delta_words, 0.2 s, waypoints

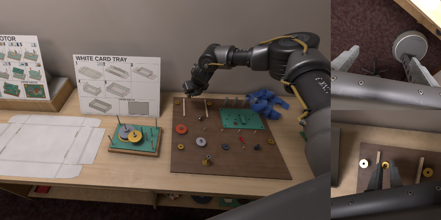R 133 573 620, -10 93 36, 96 0 28, 15. L -510 342 23, 0 100 0, 96 0 29, 110. Base. Head -17 48. Camera 654, 0 75 67, 100 0 0

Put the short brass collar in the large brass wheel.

R left 38 up 21 near 33 ccw 18 close 14 L right 0 B500500500 E496501
